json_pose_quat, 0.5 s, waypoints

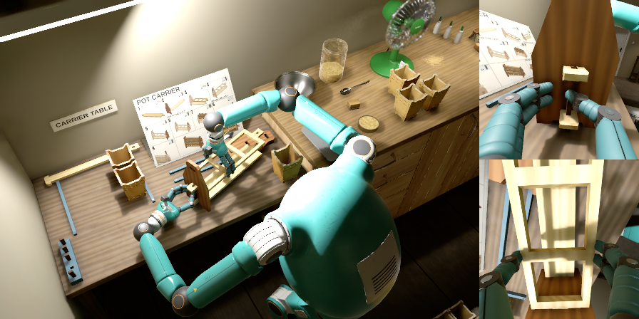R 486 67 125, 1 -3 -100, -99 -10 -1, 106, tips 0 -64 145, 12 59 147, -12 59 147. L 494 214 80, 16 -99 -5, -99 -16 -1, 19, tips 0 18 145, 12 -17 146, -12 -17 147. Base. Camera -416 754 1443, 49 -44 -75, -68 -73 -2
{"right": {"position": [0.486, 0.067, 0.125], "rotation": [0.008, 0.743, -0.669, 0.013], "gripper": 0.106, "thumb": [0.000, -0.064, 0.145], "index": [0.012, 0.059, 0.147], "middle": [-0.012, 0.059, 0.147]}, "left": {"position": [0.494, 0.214, 0.080], "rotation": [0.445, 0.549, -0.473, 0.527], "gripper": 0.019, "thumb": [0.000, 0.018, 0.145], "index": [0.012, -0.017, 0.146], "middle": [-0.012, -0.017, 0.147]}, "base": [0.000, 0.000, 0.000]}

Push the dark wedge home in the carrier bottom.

{"right": {"position": [0.487, 0.068, 0.125], "rotation": [0.010, 0.744, -0.668, 0.015], "gripper": 0.090, "thumb": [0.000, -0.027, 0.145], "index": [0.012, 0.030, 0.147], "middle": [-0.012, 0.028, 0.147]}, "left": {"position": [0.494, 0.215, 0.059], "rotation": [0.436, 0.558, -0.477, 0.520], "gripper": 0.020, "thumb": [0.000, 0.019, 0.146], "index": [0.012, -0.018, 0.146], "middle": [-0.012, -0.018, 0.147]}}
